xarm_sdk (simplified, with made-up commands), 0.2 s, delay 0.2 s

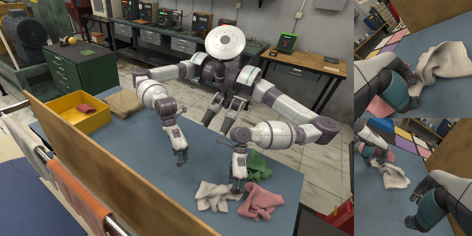R 815 141 136, 1 1 -100, 48 88 1, 40, tips 22 28 153, 30 88 155, 6 88 154. L 705 405 24, 7 6 -100, -78 -62 -9, 32, tips 22 -32 153, 30 -83 154, 6 -85 154. Base. Camera 1312 461 825, -65 -45 -61, -60 80 5
right.set_servo_cartesian([815.0, 141.3, 135.6, 179.2, 0.0, 151.6])
right.set_gripper_position(285)
right.move_thumb(21.5, 28.0, 153.4)
right.move_index(29.7, 88.1, 154.9)
right.move_middle(6.1, 88.5, 154.2)
left.set_servo_cartesian([704.6, 404.9, 24.0, -174.7, 0.0, -51.7])
left.set_gripper_position(230)
left.move_thumb(21.6, -31.8, 153.2)
left.move_index(29.9, -83.4, 153.9)
left.move_middle(6.0, -85.2, 154.1)
base.move(0.0, 0.0, 0.0)

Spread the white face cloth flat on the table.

right.set_servo_cartesian([815.4, 141.5, 135.3, 179.2, 0.0, 151.6])
right.set_gripper_position(286)
right.move_thumb(21.7, 27.9, 153.5)
right.move_index(29.7, 88.7, 154.4)
right.move_middle(6.1, 88.4, 154.2)
left.set_servo_cartesian([706.9, 407.1, 20.3, -174.3, 0.3, -51.7])
left.set_gripper_position(148)
left.move_thumb(21.7, -38.1, 153.0)
left.move_index(29.9, -78.0, 154.4)
left.move_middle(6.0, -79.2, 154.2)
base.move(-0.1, -0.1, 0.0)
